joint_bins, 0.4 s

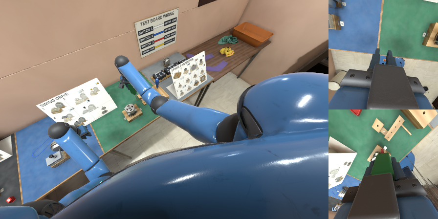R joints -20 47 61 -3 -105 46, 665 -18 1120, 7 -3 -100, -46 -89 -1, 46. L joints 21 5 116 2 -109 -8, 462 355 1048, 20 5 -98, 21 -98 0, 22. Torso joints 832. Base. Camera 92 -25 1740, 45 -19 -87, -39 -92 0

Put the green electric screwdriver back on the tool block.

155 116 143 126 123 160 99 128 128 127 128 128 128 58 128 128 128 128
